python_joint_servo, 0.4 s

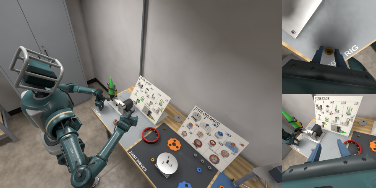R joints 101 102 -95 122 -73 43 -20, 434 -353 299, 67 46 -58, 56 -83 0, 53. L joints 42 27 -62 100 -131 98 1, 410 103 13, 0 1 -100, -85 -52 0, 37. Torso joints 484. Base. Camera 34 -837 1088, 52 53 -67, 75 -66 5
right.servo_j([1.756, 1.773, -1.656, 2.136, -1.269, 0.750, -0.347])
right.gripper.move(0.053)
left.servo_j([0.733, 0.467, -1.084, 1.752, -2.287, 1.718, 0.025])
left.gripper.move(0.037)
torso.move(0.484)
base.move(0.000, 0.000, 0.000)

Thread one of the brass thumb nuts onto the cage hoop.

left.servo_j([0.731, 0.469, -1.084, 1.751, -2.288, 1.715, 0.023])
left.gripper.move(0.013)
